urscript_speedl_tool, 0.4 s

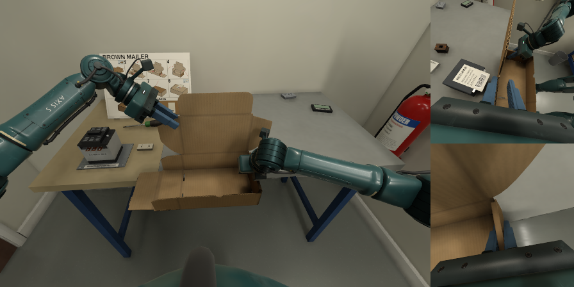R 119 468 406, -3 85 52, 100 1 5, 9. L -116 289 431, 74 67 5, 6 1 -100, 22. Base. Head -4 41. Camera 1353, 0 65 76, 100 0 0

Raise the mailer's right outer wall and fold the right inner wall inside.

speedl(in_tool([0.000, 0.000, 0.000, 0.00, 0.00, 0.00]), a=5) # right
rq_move(254) # right
speedl(in_tool([-0.176, -0.013, -0.118, 0.10, 0.06, 0.44]), a=5) # left
rq_move(254) # left
set_base([0.000, 0.000, 0.000])
set_head([0.00, 0.00])
